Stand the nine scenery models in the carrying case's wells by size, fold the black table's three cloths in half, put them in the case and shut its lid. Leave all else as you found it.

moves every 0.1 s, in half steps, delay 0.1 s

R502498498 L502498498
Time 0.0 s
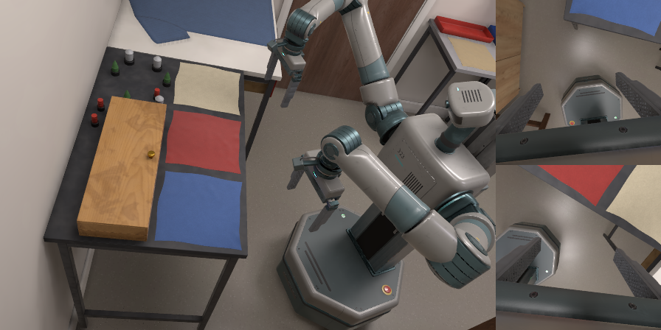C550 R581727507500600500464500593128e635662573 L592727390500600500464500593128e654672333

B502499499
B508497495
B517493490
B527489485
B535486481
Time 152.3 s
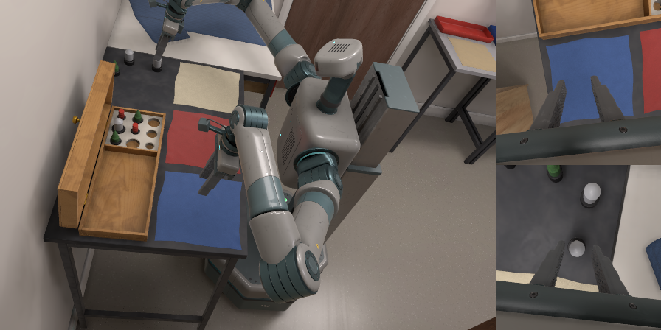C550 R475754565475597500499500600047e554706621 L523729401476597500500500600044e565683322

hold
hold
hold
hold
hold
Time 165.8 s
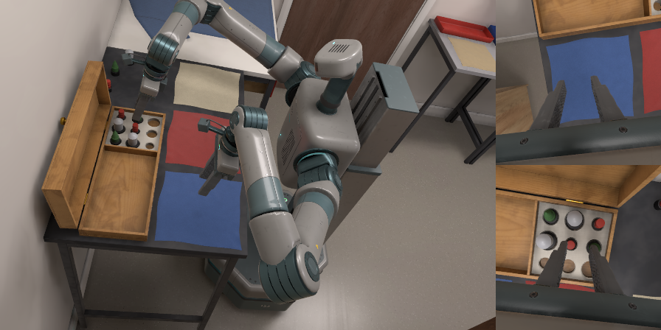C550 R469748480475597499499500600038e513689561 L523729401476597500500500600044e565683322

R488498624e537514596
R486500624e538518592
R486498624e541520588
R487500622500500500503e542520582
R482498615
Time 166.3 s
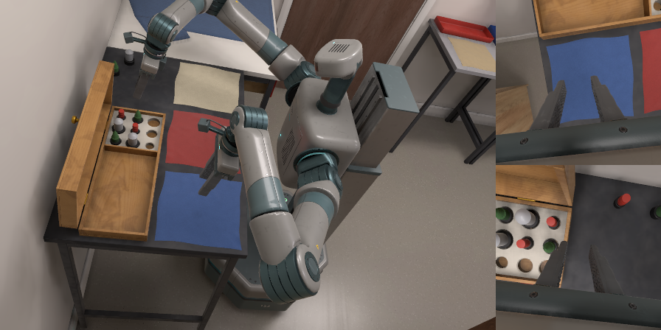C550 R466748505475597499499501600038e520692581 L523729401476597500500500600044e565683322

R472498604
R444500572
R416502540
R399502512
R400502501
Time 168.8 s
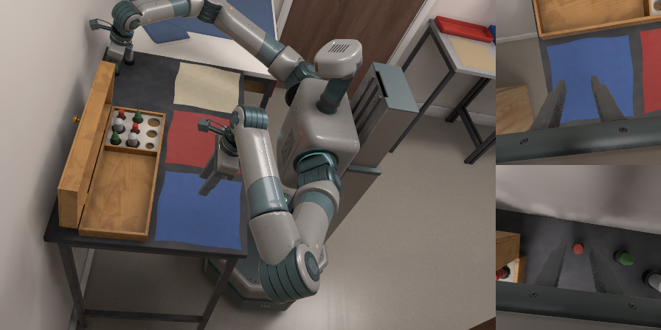C550 R437757523475597499499500600041e517701580 L523729401476597500500500600044e565684322

hold
hold
hold
hold
R502508500
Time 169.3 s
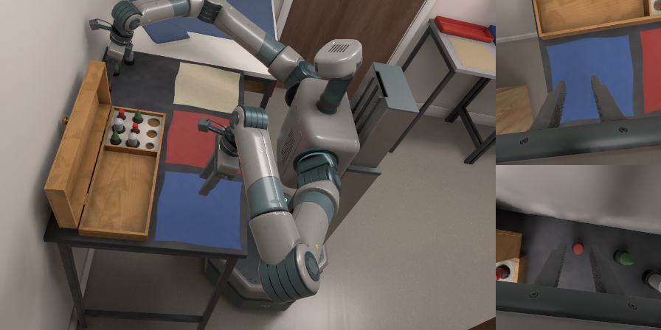C550 R437757523475597499499500600041e517701580 L523729401476597500500500600044e565684322

R502518500
R502528502500502500500
R500528502
R502524502
R502516500
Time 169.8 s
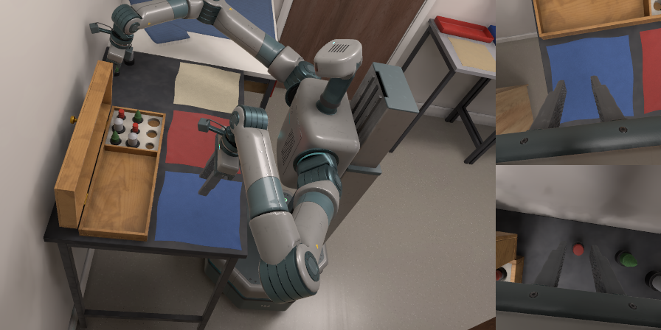C550 R437761523475597500500500600041e517704581 L523729401476597500500500600044e565684322

R502510500
hold
hold
hold
hold
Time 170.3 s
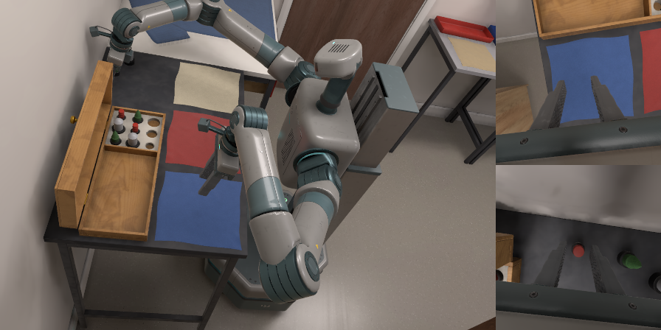C550 R437763523476597500500500600041e516704581 L523729401476597500500500600044e565684322

hold
hold
hold
hold
hold
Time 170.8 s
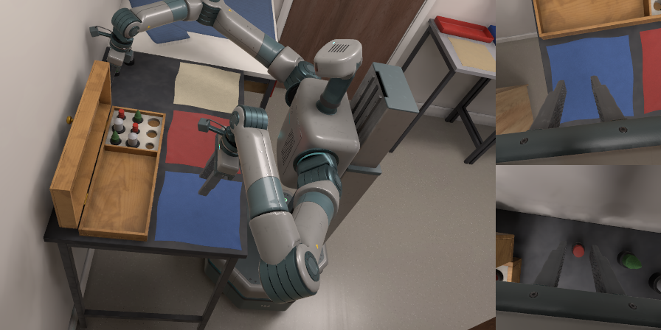C550 R437763523476597500500500600041e516704581 L523729401476597500500500600044e565684322

hold
R502498500502500500496
hold
hold
hold
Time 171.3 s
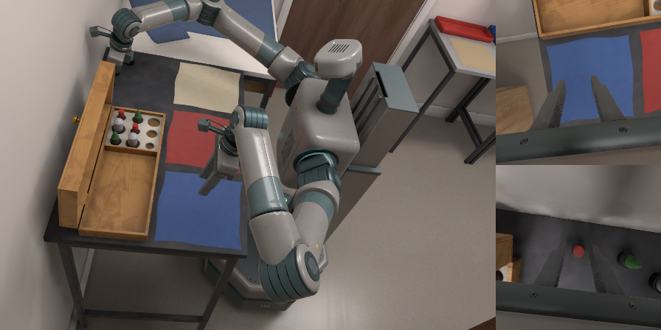C550 R437763523475597500500500600041e516704580 L523729401476597500500500600044e565684322

hold
R502498500500500500496
hold
R502498500500500500496
hold
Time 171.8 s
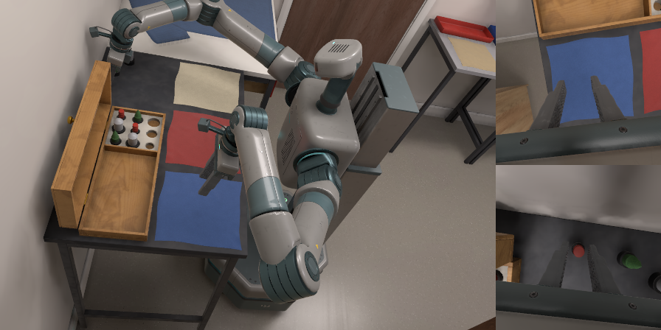C550 R437763523476597501500499600029e516704580 L523729401476597500500500600044e565684322

R504498501498500502496
hold
R502498500500500500496
R502498500500500500500
R502498500500500500496
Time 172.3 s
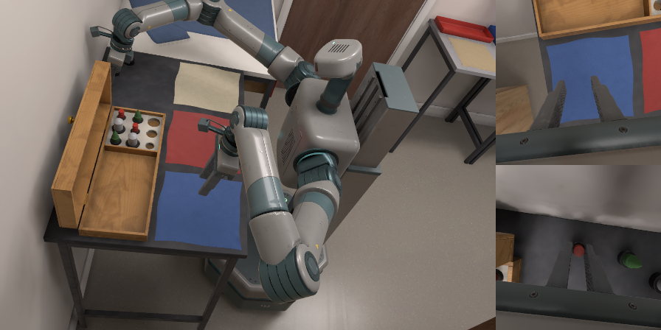C550 R437763523475597500500500600022e517704581 L524729401476597500500500600044e565684322

hold
R502498500500500500496
hold
hold
hold
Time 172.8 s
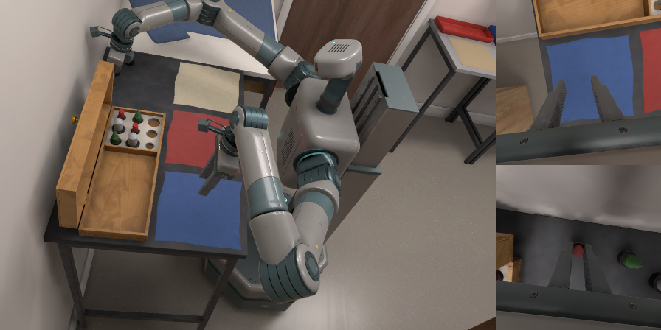C550 R437763523475597500500500600018e516704580 L523729401476597500500500600044e565684322

hold
hold
R502488502
R502478502
R504460501
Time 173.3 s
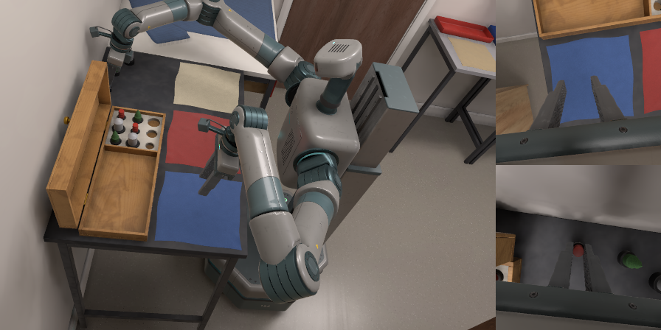C550 R437763523475597500500500600018e516704580 L523729401476597500500500600044e565684322

R508446500
R528438502
R553438503
R583454505
R602474503
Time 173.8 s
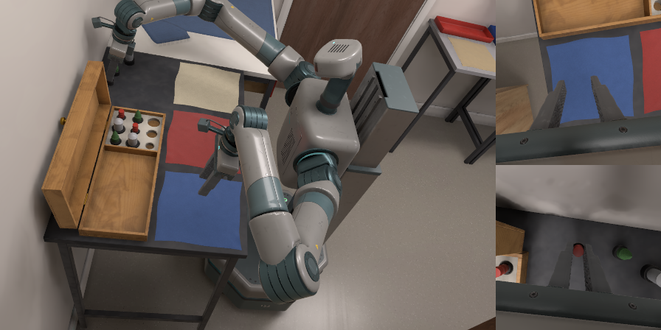C550 R440754523475597500500500600018e518699582 L523729401476597500500500600044e565684322

R608490490e535486546
R606498471
R601500448
R595502428
R591500419
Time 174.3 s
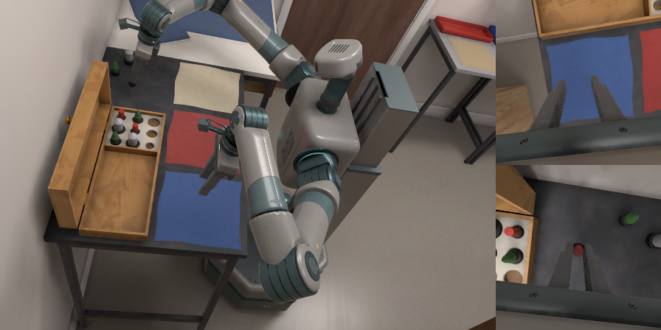C550 R460750520474597500500500600018e525696590 L524729401476597500500500600044e565684322

R588500414
R584498413
R576498410e477474446
R555498403e470474430
R532500394e463478415
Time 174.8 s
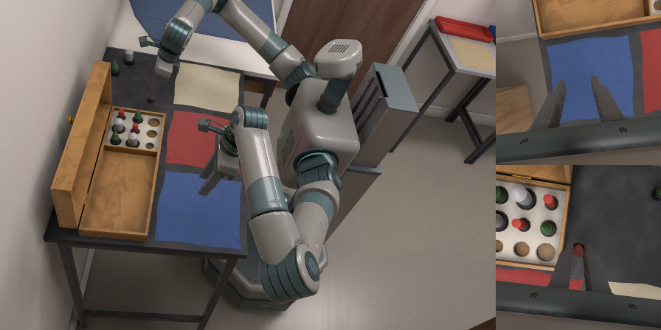C550 R479751501475597500500500600018e520690580 L523729401476597500500500600044e565683322

R516500393e462484408
R508498395
R506498401
R505496407
R504498415
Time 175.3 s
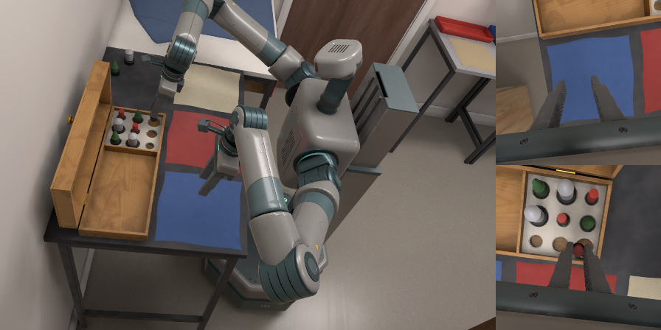C550 R482751481476597501500499600018e515687564 L523729401476597500500500600044e565684322

R502500421
R500504431
R503512439
R502520453
R503530468
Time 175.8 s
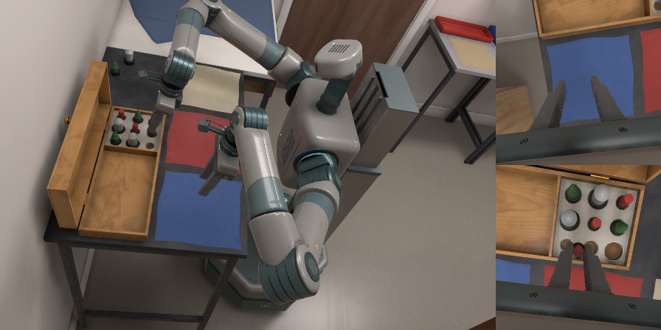C550 R482751465476597500500500600018e511687549 L523729401476597500500500600044e565683323

R502534482
R502536492
R500532498
R502526500
R502520500
